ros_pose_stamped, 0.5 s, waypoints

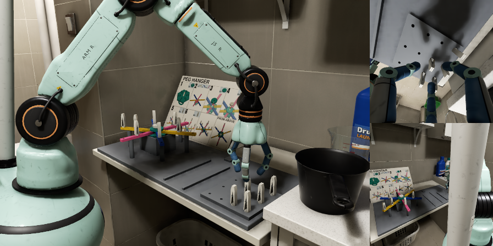R 369 -313 105, 0 1 -100, -3 -100 -1, 52, tips 0 -34 146, 29 17 146, -30 17 146. Base. Camera -288 -783 479, 65 71 -28, 73 -68 -2
pose: {position: {x: 0.3689, y: -0.3129, z: 0.1046}, orientation: {x: -1.000, y: 0.013, z: 0.001, w: 0.003}}
gripper: {position: 0.0521}
thumb: {thumb_x: 0.0000, thumb_y: -0.0341, thumb_z: 0.1463}
index: {index_x: 0.0293, index_y: 0.0171, index_z: 0.1462}
middle: {middle_x: -0.0295, middle_y: 0.0171, middle_z: 0.1462}
base: {forward: 0.0000, left: 0.0000, turn_left: 0.000}

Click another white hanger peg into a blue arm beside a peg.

pose: {position: {x: 0.3690, y: -0.3158, z: 0.0866}, orientation: {x: -1.000, y: 0.012, z: 0.000, w: 0.002}}
gripper: {position: 0.0310}
thumb: {thumb_x: 0.0000, thumb_y: -0.0231, thumb_z: 0.1463}
index: {index_x: 0.0203, index_y: 0.0111, index_z: 0.1462}
middle: {middle_x: -0.0205, middle_y: 0.0111, middle_z: 0.1462}
base: {forward: -0.0009, left: -0.0002, turn_left: 0.000}
